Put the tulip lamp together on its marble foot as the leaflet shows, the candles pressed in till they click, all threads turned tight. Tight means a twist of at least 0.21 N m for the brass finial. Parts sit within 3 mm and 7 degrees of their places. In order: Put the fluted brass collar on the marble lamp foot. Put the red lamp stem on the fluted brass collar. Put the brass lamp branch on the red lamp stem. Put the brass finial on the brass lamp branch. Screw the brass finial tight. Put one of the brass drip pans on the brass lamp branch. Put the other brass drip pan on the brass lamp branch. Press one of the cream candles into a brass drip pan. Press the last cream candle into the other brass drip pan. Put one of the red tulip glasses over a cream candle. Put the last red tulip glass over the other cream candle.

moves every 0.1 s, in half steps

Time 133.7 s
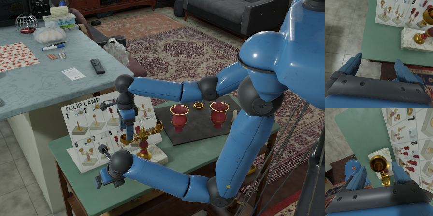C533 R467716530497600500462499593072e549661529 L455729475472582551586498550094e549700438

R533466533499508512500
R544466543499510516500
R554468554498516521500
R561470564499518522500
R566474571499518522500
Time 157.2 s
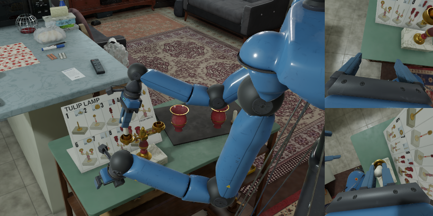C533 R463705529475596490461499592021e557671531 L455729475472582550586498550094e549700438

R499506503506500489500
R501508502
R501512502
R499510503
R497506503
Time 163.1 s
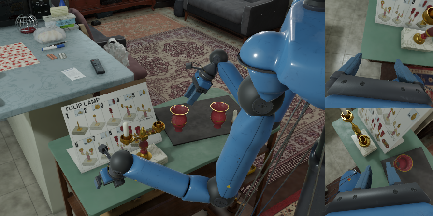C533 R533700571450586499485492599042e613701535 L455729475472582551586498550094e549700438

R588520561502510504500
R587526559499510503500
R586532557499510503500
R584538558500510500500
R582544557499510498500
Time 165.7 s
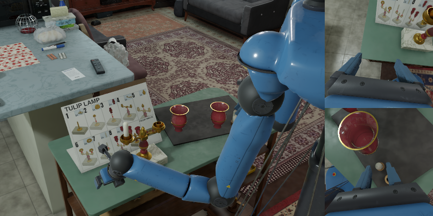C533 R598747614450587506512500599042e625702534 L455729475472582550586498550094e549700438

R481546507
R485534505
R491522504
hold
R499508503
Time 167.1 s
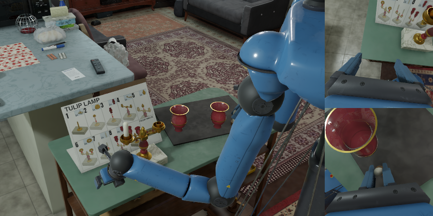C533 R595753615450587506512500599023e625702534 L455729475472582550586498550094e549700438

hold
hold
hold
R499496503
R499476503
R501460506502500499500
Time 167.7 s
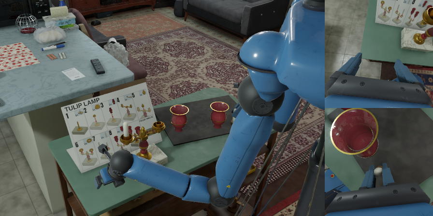C533 R595748615450587506512500599022e625702534 L455729475472582550586498550094e549700438

R505452511504500500500
R507440519510498502500
R507422530517494503500
R499412527520494504500
R480410514518494505500
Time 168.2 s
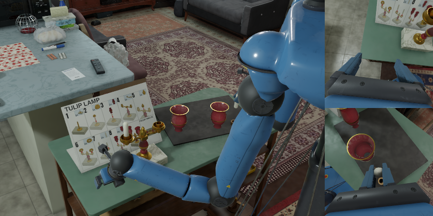C533 R596727620448584517509486599022e625701536 L455729475472582550586498550094e549700438

R456418492513492505500
R436436472506492504500
R423456457499494503500
R417468450495496503500
R416474446495496503500
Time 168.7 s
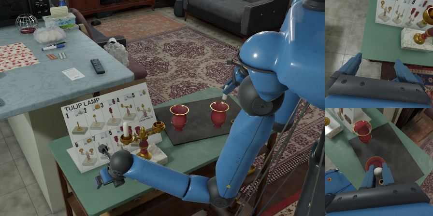C533 R576711609446582516504484599022e623702534 L455729475472582550586498550094e549700438

R416476446495494503500
R416476446492494502500
R415476445492496502500
R415478445495496503500
R415480445495494503500
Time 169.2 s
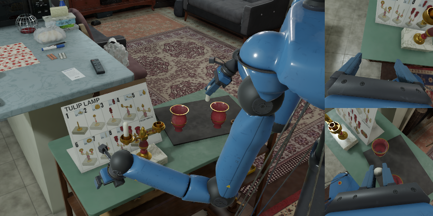C533 R553704593444582510500488599022e621702533 L455729475472582550586498550094e549700438

R415482445494494501500
R414486443493492499500
R414488443493492499500
R415492440493492499500
R415494440495492498500
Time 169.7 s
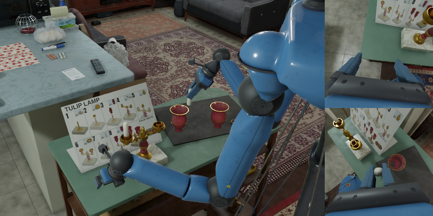C533 R530699576445584501493494600022e612700537 L455729475472582550586498550094e549700438

R415498440495490498500
R416500438494488496500
R416504438496488495500
R417508439496490495500
R419510438496488495500
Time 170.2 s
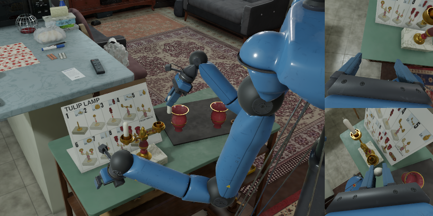C533 R507699559449586493483498599022e598697539 L455729475472582550586498550094e550700438

R431516446496490495500
R449524462497492497500
R471524480
R489516496500498500500
R497510503
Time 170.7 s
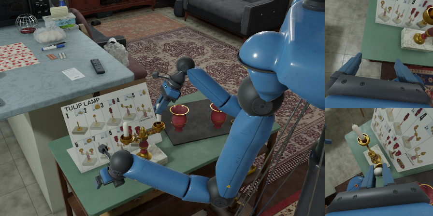C533 R497703551451587489478500597022e592695538 L455729475472582550586498550094e550700438

hold
hold
hold
hold
hold
R499506503499500494500
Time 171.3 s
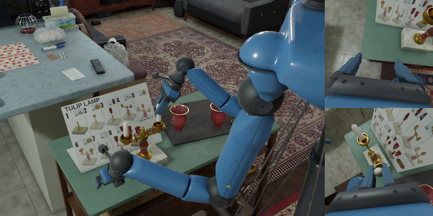C533 R497703551451587489478500597022e592695538 L455729475472582550586498550094e549700438

R496508502501500488500
R496510502504500485500
R496512502505500482500
R496510500504500485500
R496510502503500488500
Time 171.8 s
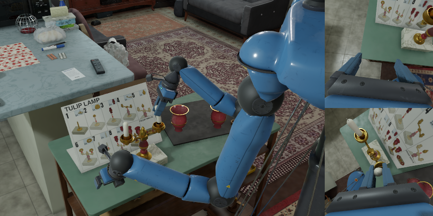C533 R496705551463593492478500598022e585692538 L455729475472582550586498550094e549700438

R499510503
R499510503
R499510503
R497508503
R495506503
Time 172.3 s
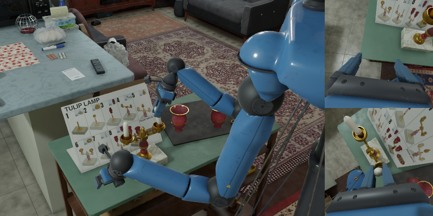C533 R496707551466594492478500598022e584692538 L455729475472582550586498550094e549700438

R495506503
R499506503497500508500
R506506504494500516500
R510506507494500520500
R510506507495500522500
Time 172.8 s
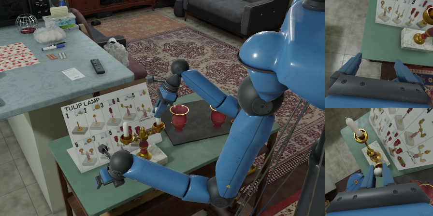C533 R496708551457590490478500597022e590694538 L455729475472582551586498550094e549700438

R506506504
hold
hold
hold
hold
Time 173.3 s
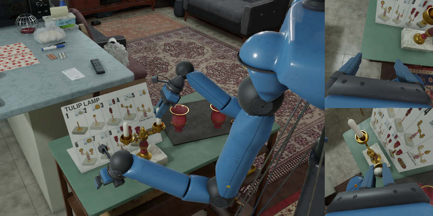C533 R497708551452587489478500597022e593696537 L455729475472582551586498550094e549700438

R502516504
R502526504
R500528504498500501500
R499522503
R500526504
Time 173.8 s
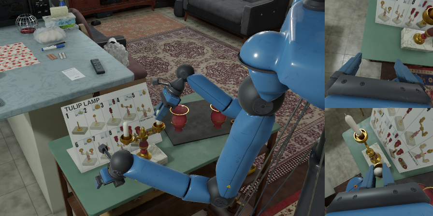C533 R497711551451586488478500597022e595696537 L455729475472582551586498550094e549700438

R500532504
R500532504
hold
hold
R500522504
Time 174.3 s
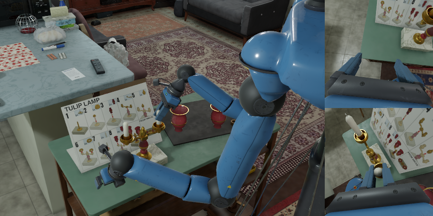C533 R497711551449586488478500597022e596696536 L456729475472582551586498550094e549700438

R500510504
R500504504
R499500503
R499498503
hold
hold
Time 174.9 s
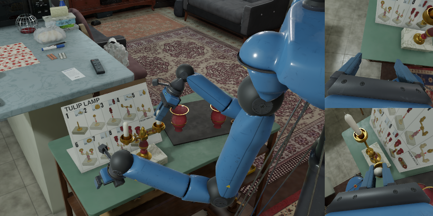C533 R497711551452587489478500597022e595696536 L455729475472582550586498550094e550701438

R500498504500500500540
R500498504500500500540
R500498504498500501540
R500498504498500501540
R502504504499500498540
R499506503500500500540
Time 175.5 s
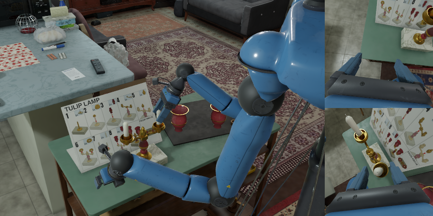C533 R497710551451587488478501597062e594696537 L455729475472582551586498550094e549700438

R499506503500500500533
hold
hold
hold
R502502504
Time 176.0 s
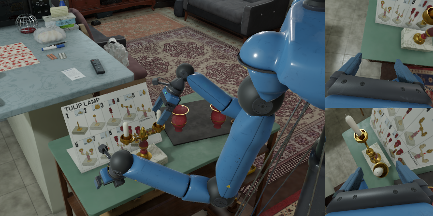C533 R497711551451587488478501597094e595696537 L455729475472582550586498550094e549700438

R506486504
R512466508
R518450509
R524448513
R539470528495504504500
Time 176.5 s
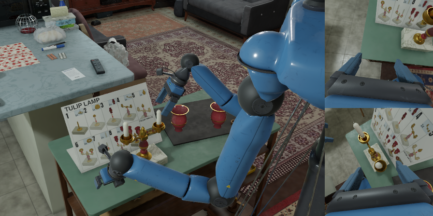C533 R502699553450586488478500598094e593695538 L455729475472582551586498550094e549700438

R556496545492508510500
R565516556491510513500
R572524559491510513500
R574530560494508511500
R576532560496506511500
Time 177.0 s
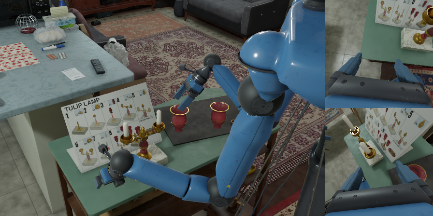C533 R522703567439579487486505599094e610700536 L455729475472582551586498550094e549700438

R577532557500504509500
R578532554502502508500
R578532554503502505500
R579534556504502505500
R579536556504500505500
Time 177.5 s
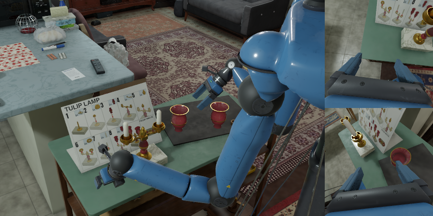C533 R544711582433574490488502599094e622702529 L455729475472582551586498550094e549700438

R578536554503500505500
R578534554503500505500
R579534556504500505500
R581536555503502503500
R578534554503502503500
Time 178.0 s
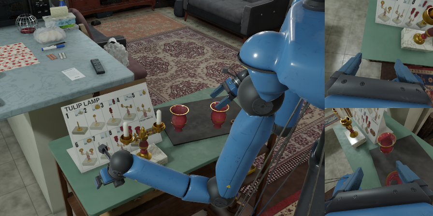C533 R567719595429570493488498599094e624702527 L455729475472582551586498550094e549700438

R578534554504500505500
R579536556504500505500
R579536556503500505500
R575540553501502506500
R555558543497504512500
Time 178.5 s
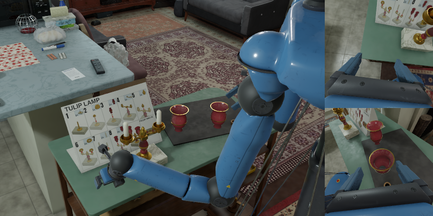C533 R588728609424564495490495599094e626702535 L455729475472582551586498550094e549700438

R530574532494506516500
R505570515492506517500
R488556503491506515500
R488536499495504509500
R494516501
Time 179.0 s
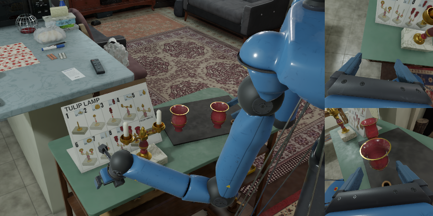C533 R589741611415553496495499600094e627701538 L455729475472582550586498550094e549700438

R499508503498500501500
hold
R500506504
hold
hold
R484514503
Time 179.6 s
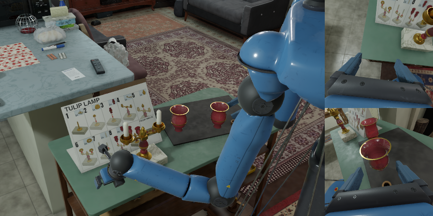C533 R588741611415553495495500600094e627701538 L455729475472582550586498550094e549700438

R468526502
R458534500
R455534499
R456532500
R461530501
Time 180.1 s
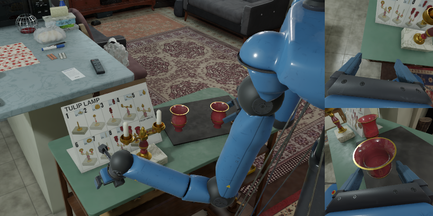C533 R577748610415553495494500600094e625701538 L455729475472582550586498550094e549700438

R470526501
R478520501
R486512504
R493510503
hold
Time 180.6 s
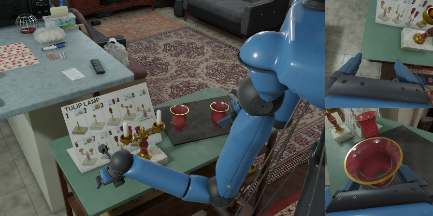C533 R572752610415553495495500600094e625701538 L455729475472582550586498550094e549700438

hold
hold
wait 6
R499508503500500500494
hold
hold
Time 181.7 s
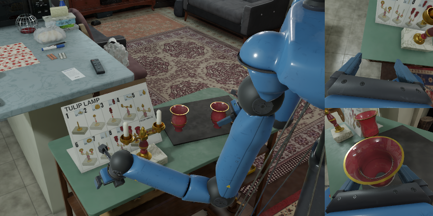C533 R572752610415553495495500600091e625701538 L455729475472582550586498550094e549700438

R500504504
R500504504499500498494
hold
R499506503500500500494
hold
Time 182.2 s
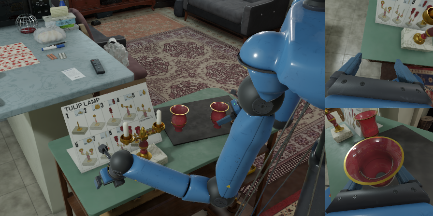C533 R572752610415553495495500600081e624701538 L455729475472582550586498550094e549700438

R500506504500500500494
hold
R499496503
R496476502
R483460492
R465452477
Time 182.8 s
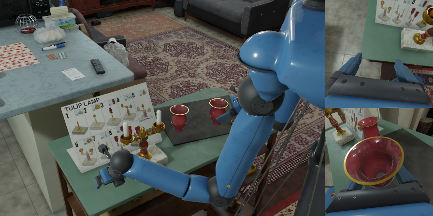C533 R569745608416554496495500600081e624701536 L455729475472582550586498550094e549700438

R447446463
R435440455
R432438454499498503500
R432438454
R432436454
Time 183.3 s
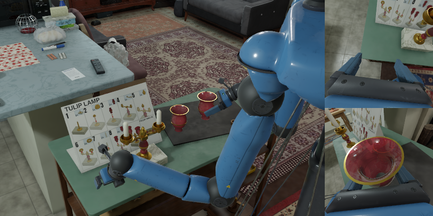C533 R551728595416554495494500600081e625702525 L455729475472582550586498550094e549700438

R432436454500498500500
R432438452
R432438452499498503500
R432438452499496503500
R432438452
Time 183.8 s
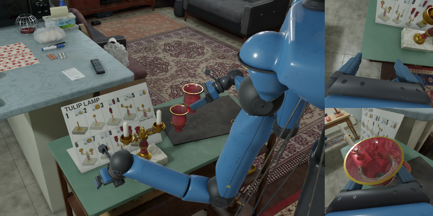C533 R532709581416554493492500600081e626702524 L455729475472582550586498550094e549700438

R432440452498496501500
R432440452
R431442450500496500500
R430442449500496500500
R430444449501496502500
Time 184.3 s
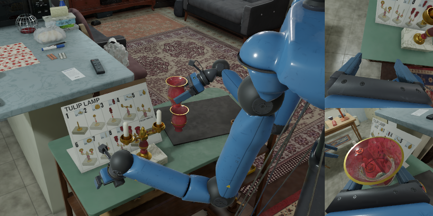C533 R513692566416554491489500599081e619702531 L455729475472582550586498550094e549700438

R429446447499494503500
R426452446498494501500
R423460443500494500500
R419470440500494500500
R418480441500494500500
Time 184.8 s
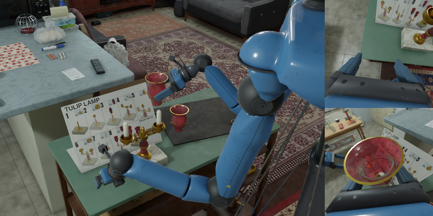C533 R492681550417554486484500599081e603699536 L455729475472582550586498550094e550700438

R415490440500494500500
R415502440500494500500
R415512440501494502500
R416520442499496503500
R427528452498496501500
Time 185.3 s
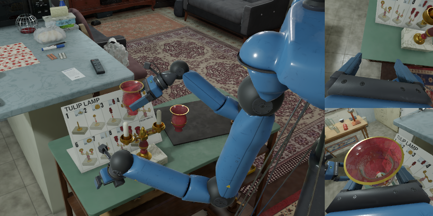C533 R468682532417553482479500598081e587693534 L455729475472582550586498550094e550700438

R447534467500496500500
R471530485
R490520498
hold
R501508506
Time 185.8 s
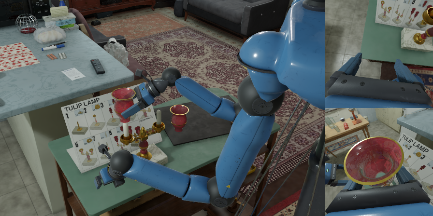C533 R463687529417553481478500598081e584692532 L455729475472582550586498550094e549700438

hold
hold
hold
hold
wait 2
R502502504
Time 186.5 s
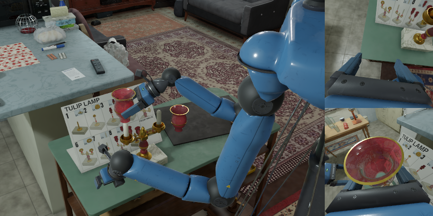C533 R463687529417553481478500598081e584692532 L455729475472582550586498550094e549700438

R502500504
hold
hold
hold
R499518503501500497500
R499534503501500493500
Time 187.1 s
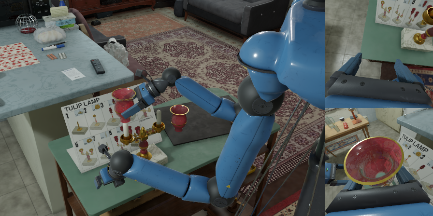C533 R463688529418554482478500598081e584692532 L455729475472582550586498550094e549700438

R499546503500500491500
R497552503502500490500
R496558502503500488500
R496560502504500485500
R496554502503500488500
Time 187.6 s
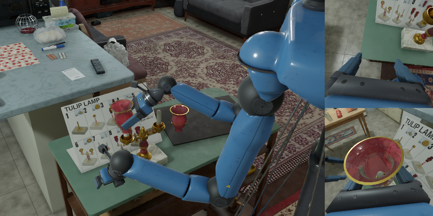C533 R462702529424563483478500598081e583692531 L455729475472582550586498550094e549700438

R497542503502500490500
R500528504
R500518504
R499510503
R499506503
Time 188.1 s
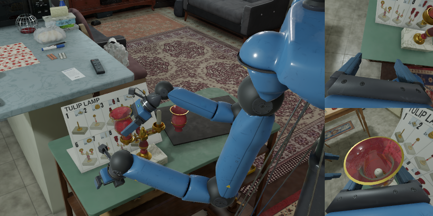C533 R462709529427566484478500597081e582691531 L455729475472582550586498550094e549700438

R496506502
hold
R499504503498500505500
R504506505497500512500
R508510507495500518500
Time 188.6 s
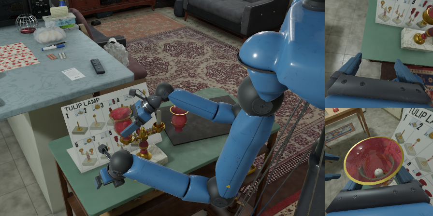C533 R461710528424563483478500598081e584692531 L455729475472582551586498550094e549700438

R510512507495500518500
R509512505496500515500
R504512505498500510500
R502510504
R500506504498500501500
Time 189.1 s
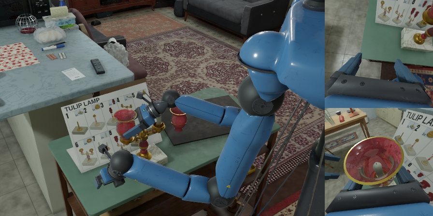C533 R463712529418554482478500598081e591695531 L455729475472582551586498550094e549700438

hold
hold
R499506503500500500513
hold
hold
hold
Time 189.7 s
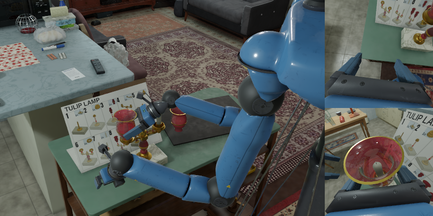C533 R463712529417553481478500598094e591695531 L455729475472582550586498550094e549700438

hold
hold
R504500505
R517490508
R535480513
